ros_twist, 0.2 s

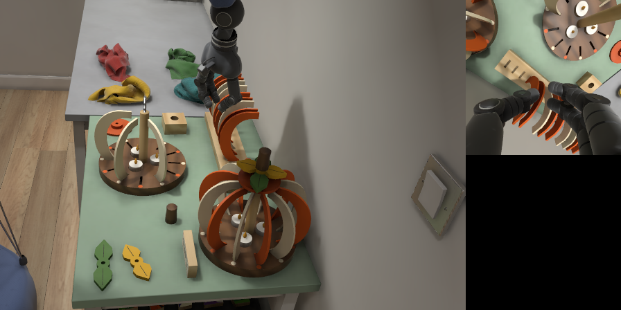R 827 -90 228, 6 19 -98, -64 76 11, 13, tips 0 -18 176, 15 17 178, -15 17 178. Base. Camera 580 -1170 830, 23 79 -57, 97 -19 13

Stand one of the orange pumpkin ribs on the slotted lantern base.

twist: {linear: {x: 0.213, y: 0.052, z: -0.026}, angular: {x: 0.05, y: 0.03, z: -1.73}}
gripper: {position: 0.013}
thumb: {thumb_x: 0.000, thumb_y: 0.000, thumb_z: 0.000}
index: {index_x: 0.000, index_y: 0.000, index_z: 0.000}
middle: {middle_x: 0.000, middle_y: 0.000, middle_z: 0.000}
cmd_vel: {linear: {x: 0.000, y: 0.000}, angular: {z: 0.00}}
